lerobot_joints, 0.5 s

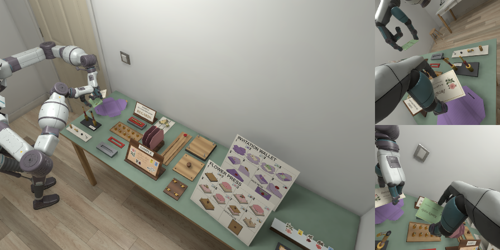R joints 103 68 -60 136 48 -76 57, 662 -231 313, 33 0 -94, 93 14 33, 43, tips 21 14 153, 21 101 155, 8 54 88. L joints 111 36 -77 100 102 -65 -49, 711 -27 196, 21 -4 -98, 26 96 1, 58, tips 21 -4 153, 21 -111 154, 9 -54 88. Torso joints 406. Base. Camera 576 -1624 1466, 34 59 -73, 89 -46 4
{"right_j1.pos": 103.4, "right_j2.pos": 68.0, "right_j3.pos": -59.6, "right_j4.pos": 135.5, "right_j5.pos": 48.1, "right_j6.pos": -75.9, "right_j7.pos": 57.5, "right_grip.pos": 36, "right_thumb_x.pos": 21.4, "right_thumb_y.pos": 14.1, "right_thumb_z.pos": 153.0, "right_index_x.pos": 21.0, "right_index_y.pos": 101.4, "right_index_z.pos": 154.5, "right_middle_x.pos": 8.5, "right_middle_y.pos": 54.2, "right_middle_z.pos": 88.3, "left_j1.pos": 111.1, "left_j2.pos": 35.6, "left_j3.pos": -77.1, "left_j4.pos": 99.7, "left_j5.pos": 101.9, "left_j6.pos": -65.0, "left_j7.pos": -49.2, "left_grip.pos": 49, "left_thumb_x.pos": 21.3, "left_thumb_y.pos": -3.9, "left_thumb_z.pos": 153.3, "left_index_x.pos": 21.2, "left_index_y.pos": -110.7, "left_index_z.pos": 154.5, "left_middle_x.pos": 8.5, "left_middle_y.pos": -54.4, "left_middle_z.pos": 88.2, "t1.pos": 406.2, "forward.pos": 0.0, "left.pos": 0.0, "turn_left.pos": 0.0}

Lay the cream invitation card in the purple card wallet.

{"right_j1.pos": 103.4, "right_j2.pos": 68.1, "right_j3.pos": -59.6, "right_j4.pos": 135.5, "right_j5.pos": 48.1, "right_j6.pos": -75.8, "right_j7.pos": 57.5, "right_grip.pos": 33, "right_thumb_x.pos": 21.6, "right_thumb_y.pos": 16.6, "right_thumb_z.pos": 153.0, "right_index_x.pos": 21.2, "right_index_y.pos": 98.8, "right_index_z.pos": 154.5, "right_middle_x.pos": 8.4, "right_middle_y.pos": 54.2, "right_middle_z.pos": 88.2, "left_j1.pos": 109.5, "left_j2.pos": 27.8, "left_j3.pos": -77.6, "left_j4.pos": 87.8, "left_j5.pos": 107.3, "left_j6.pos": -75.4, "left_j7.pos": -72.8, "left_grip.pos": 37, "left_thumb_x.pos": 21.5, "left_thumb_y.pos": -6.9, "left_thumb_z.pos": 153.4, "left_index_x.pos": 21.3, "left_index_y.pos": -107.8, "left_index_z.pos": 154.7, "left_middle_x.pos": 8.5, "left_middle_y.pos": -54.3, "left_middle_z.pos": 88.6, "t1.pos": 406.1, "forward.pos": 0.0, "left.pos": -0.3, "turn_left.pos": 0.0}
